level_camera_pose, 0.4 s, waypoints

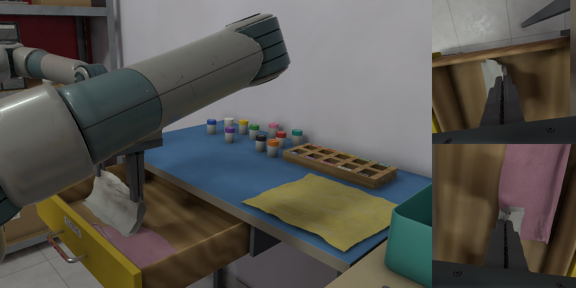R -187 399 838, 0 100 0, -75 0 -66, 2. L -320 399 991, 0 100 -1, 75 1 66, 2. Base. Camera 1155, 0 30 95, 100 -1 0
R453600459500600500425500434002 L420600498500600499575501566002 B500500500

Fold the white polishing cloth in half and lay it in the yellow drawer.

R460607464500600500425500434004 L426607503500600500575500566000
